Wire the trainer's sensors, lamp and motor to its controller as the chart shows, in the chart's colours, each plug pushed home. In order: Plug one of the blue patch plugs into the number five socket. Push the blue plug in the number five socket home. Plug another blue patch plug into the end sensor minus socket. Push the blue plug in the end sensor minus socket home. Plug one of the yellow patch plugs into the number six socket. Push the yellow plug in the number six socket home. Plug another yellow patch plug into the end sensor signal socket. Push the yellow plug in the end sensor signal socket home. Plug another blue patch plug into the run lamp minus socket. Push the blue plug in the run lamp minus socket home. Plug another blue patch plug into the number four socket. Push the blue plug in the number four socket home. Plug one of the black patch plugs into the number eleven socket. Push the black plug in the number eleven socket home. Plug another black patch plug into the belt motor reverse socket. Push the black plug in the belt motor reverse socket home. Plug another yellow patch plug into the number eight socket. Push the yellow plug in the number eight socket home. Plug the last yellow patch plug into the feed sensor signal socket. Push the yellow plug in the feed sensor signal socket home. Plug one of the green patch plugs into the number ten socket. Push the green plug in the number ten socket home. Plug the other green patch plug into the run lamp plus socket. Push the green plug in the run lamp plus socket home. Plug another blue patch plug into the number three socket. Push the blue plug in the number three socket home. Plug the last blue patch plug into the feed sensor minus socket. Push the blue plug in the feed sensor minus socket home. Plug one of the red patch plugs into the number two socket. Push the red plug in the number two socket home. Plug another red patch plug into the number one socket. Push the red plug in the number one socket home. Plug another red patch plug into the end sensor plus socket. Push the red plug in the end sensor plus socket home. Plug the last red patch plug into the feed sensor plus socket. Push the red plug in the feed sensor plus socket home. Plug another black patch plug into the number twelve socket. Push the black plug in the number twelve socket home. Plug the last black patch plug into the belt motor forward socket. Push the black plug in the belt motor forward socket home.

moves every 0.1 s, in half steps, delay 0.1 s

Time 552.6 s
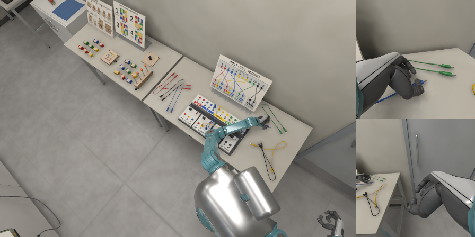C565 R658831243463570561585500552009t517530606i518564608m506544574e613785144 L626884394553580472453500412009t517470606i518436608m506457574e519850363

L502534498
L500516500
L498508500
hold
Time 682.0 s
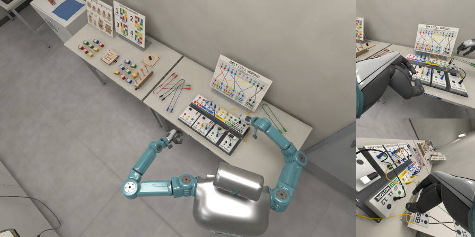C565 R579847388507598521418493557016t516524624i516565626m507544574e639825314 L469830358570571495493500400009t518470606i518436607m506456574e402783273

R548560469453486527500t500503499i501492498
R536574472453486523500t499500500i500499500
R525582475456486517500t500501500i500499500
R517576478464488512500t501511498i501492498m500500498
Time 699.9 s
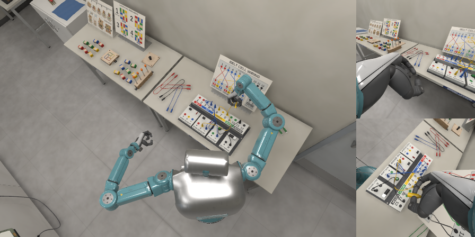C565 R557810405535583456438556556001t518534607i522555609m507545563e601782361 L416830359569571513519500402009t518470606i518436607m506456574e375782259

R377526538528490451500e367480538
R375536531531486457500e370488525
R378548524535480464500
R383554518536476472500
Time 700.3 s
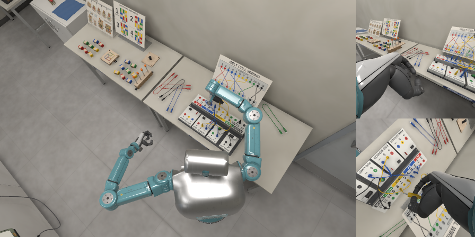C565 R529816414566572480455560566001t518534607i521555609m507545563e567775369 L416830359569571513519500402009t518470606i518436607m506456574e375782259

R386562513537472480500
R390570509538470488500
R395578506537470496500
R401584504534470502500
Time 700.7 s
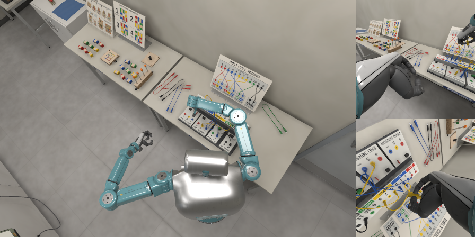C565 R506829417574566512447546571001t518534607i521555609m507545563e550781369 L416830359569571513519500402009t518470606i518436607m506456574e374782259

R409590505531470508500e463576504
R415596504531472512500e475608503
R423604503530476516500e486626496
R433610502528478519500e489626489
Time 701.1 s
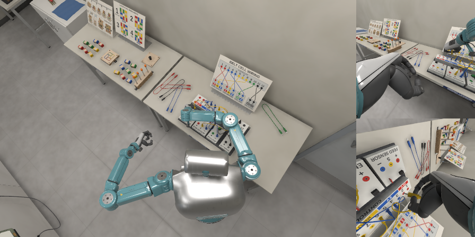C565 R487848419564565540432525568001t518534607i521555609m507545563e543800369 L416830359569571513519500402009t518470606i518436607m506456574e375783259

R447608504524482519500e494614481
R461602503522486517500e497602475
R476588501519490512500e499582476
R486570498515492510500e503564478
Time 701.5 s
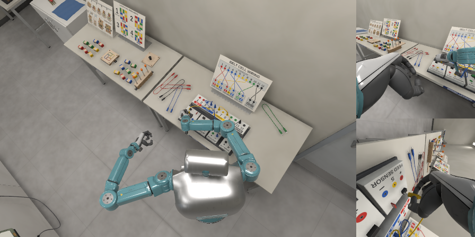C565 R478867421552565556424506564001t518534607i521555609m507545563e542820365 L416830359569571513519500402009t518470606i518436607m506456574e375783258

R494544499509496507500e504540484
R500520500504498502500t502506496i500490493
Rt502503498i500493495
Ri500493496
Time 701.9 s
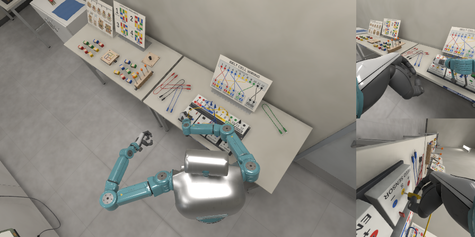C565 R477873421549564560422501563001t519534607i519555609m507545563e542825363 L416830359569571514519500402009t518470606i518436607m506456574e375782258

Rt500502499
hold
hold
hold
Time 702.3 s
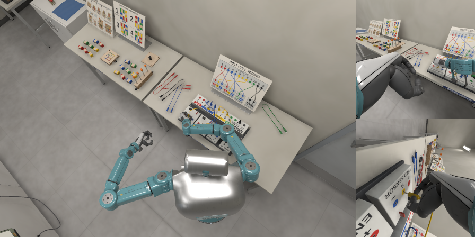C565 R477873421549564560422501563002t519533607i519555609m507545563e542825363 L416830359569571513519500402009t518470606i518436607m506456574e375783259

hold
R502502500
hold
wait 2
R496496500501498494500
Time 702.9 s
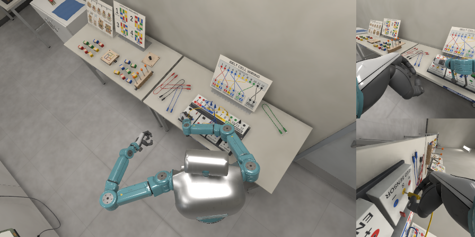C565 R477873421549564560422501563002t519533607i519555609m507545563e542826363 L416830359569571513519500402009t518470606i518436607m506456574e374783259

R492494499503494488500
R492498499503494490500
R498506500
R500510500
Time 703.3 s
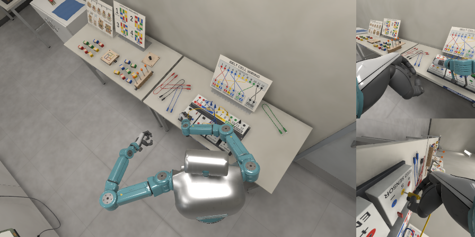C565 R476873421550560562420505560002t519533607i519555609m507545563e541825362 L416830359569571513519500402009t518470606i518436607m506456574e374783259

R500510500e499514494
R500506500
hold
hold
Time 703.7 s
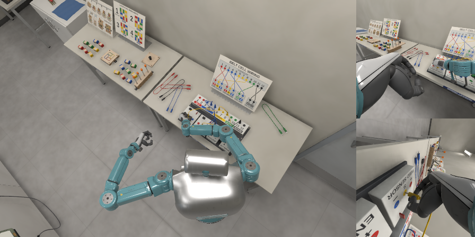C565 R476874421550560562420504560002t519533607i519555609m507545563e541827362 L416830359569571513519500402009t518470606i518436607m506456574e374783259

hold
R500504500
R500506498
R500508498t499503498i501493495
R502510500t500504498i502492494
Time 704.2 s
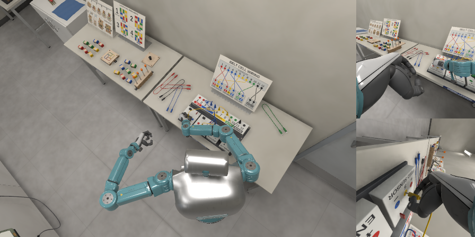C565 R476874421550560562420504560002t519533607i519555609m507545563e541827361 L416830359569571514519500402009t518470606i518436607m506456574e375783259

R502510500t500505498i502491494
Rt500506497i502490493
R502508500t500507497i502489493
Rt501508496i503488492
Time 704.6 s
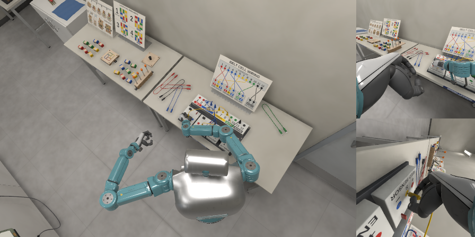C565 R476875421550560562420504560002t519534606i519555608m507545563e540828361 L416830359569571513519500402009t518470606i518436607m506456574e374783259

hold
R502504498
Rt501508496
hold
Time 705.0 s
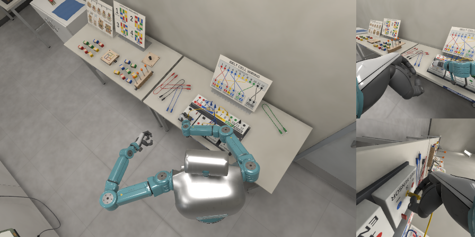C565 R476876421550560562420504560001t519534606i519555608m507545563e540828361 L416830359569571513519500402009t518470606i518436607m506456574e374783259

hold
Rt500507497i502489493
Rt500503499i501494497
Rt500499500i499500500
Ri498500500
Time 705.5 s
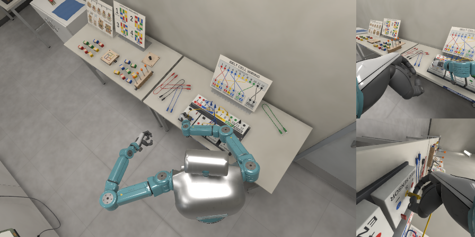C565 R476875421550560562420504560002t519534607i521556609m507545563e540828361 L416830359569571513519500402009t518470606i518436607m506456574e374783258

Rt500498500i499502500
R500502500t500497500i499502499
Rt500496500i499503499
Ri499503500
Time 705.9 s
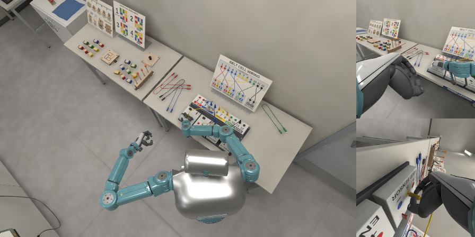C565 R476876421550560562420505560006t518531607i518558608m507545563e541828361 L416830359569571513519500402009t518470606i518436607m506456574e375783259

Rt500501500i499505500m500499503
R500490500502502500500m500499506
R500474500508504499500
R500468502512504497500t499501500m499500506
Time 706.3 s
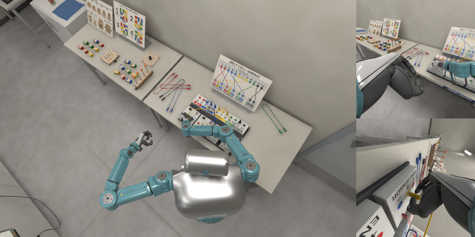C565 R476875421551560562421504561008t518530607i518562608m507544566e540828361 L416830359569571513519500402009t518470606i518436607m506456574e375783259

R502478500514504498500m499500506
R502488500510502497500i500499500
Re498508496
hold
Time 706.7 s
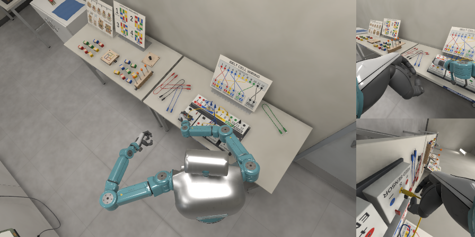C565 R477870421553554566422500563007t517531607i518563608m506544573e540827361 L416830359569571513519500402009t518470606i518436607m506456574e375783259

Rm500500501
hold
Rt500503500i500496500
R502502502t500505500i501494500
hold
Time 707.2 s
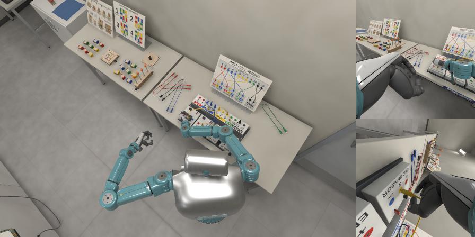C565 R477870421553553566422500563005t517533607i518561608m506543574e540828361 L416830359569571513519500402009t518470606i518436607m506456574e374782259

Ri501494500
Ri500494500
Rt500501499i500494499
Rt500498499i500499499
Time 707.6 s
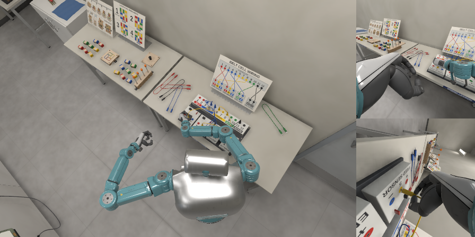C565 R477870421553553566422500563000t517536607i519554609m506544574e540828361 L416830359569571513519500402009t518470606i518436607m506456574e374782259

Rt501504497i501494496m500500499
R500502500t501509495i502491494m500500497
R500504500t501511495i502489494
R500506498m500500497
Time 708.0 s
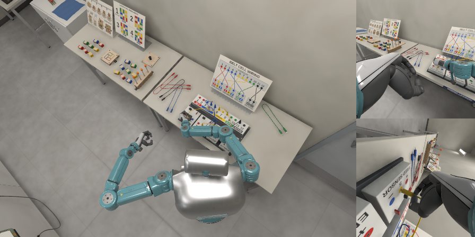C565 R477870421553553566422500563000t518536605i519553608m506544572e540828361 L416830359569571513519500402009t518470606i518436607m506456574e374782259

R502510498m500500497
R502512498i502489493m500500497
R502512498t501510495m500500497
Rm500500497
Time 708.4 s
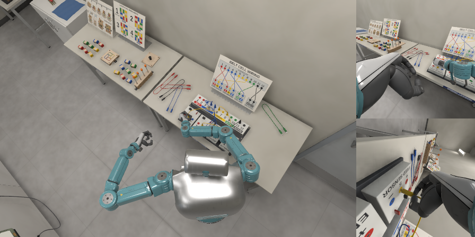C565 R477871421553553566422499563000t517537606i519553608m506544568e540828361 L416830359569571514519500402009t518470606i518436607m506456574e374782259

hold
Rm500500497
hold
R502512498
R500514498m500501498
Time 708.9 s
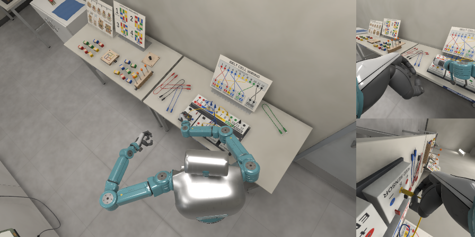C565 R477871421553553566422499563000t517537606i519553608m506544564e540828361 L416830359569571513519500402009t518470606i518436607m506456574e374783259

R500516498
R502518498
R502518498
R502518498
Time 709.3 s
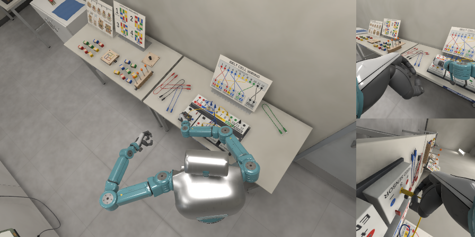C565 R477872421553553566422499563000t517537606i519553608m506545562e540829360 L416830359569571514519500402009t518470606i518436607m506456574e374783259

hold
hold
R502506500
R502502500500500500500t501505497i501495496m500500502
R500498500t501498500i500505499m500499504
